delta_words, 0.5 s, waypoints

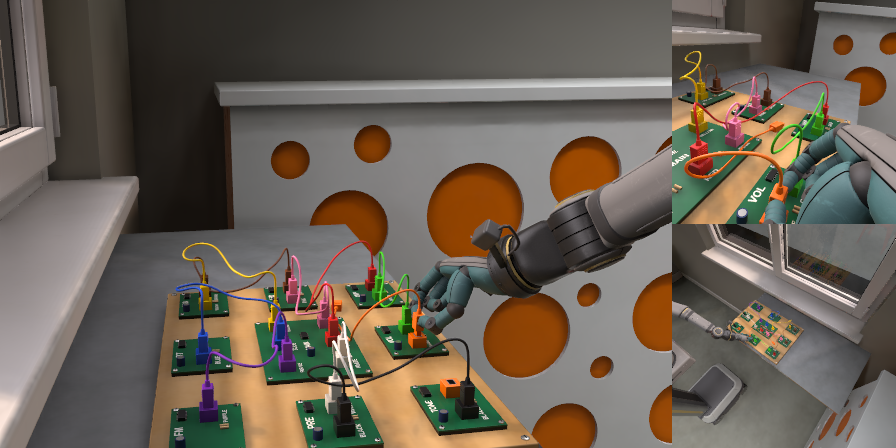R 86 286 776, -64 77 -5, -21 -11 97, 3, tips 14 27 90, 15 49 92, 5 38 54. Base. Camera 1133, 0 22 98, 100 1 0

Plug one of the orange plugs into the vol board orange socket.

R down 6 tipaway 3 ccw 3 close 3t501515492i503487493m500500499 B500500500
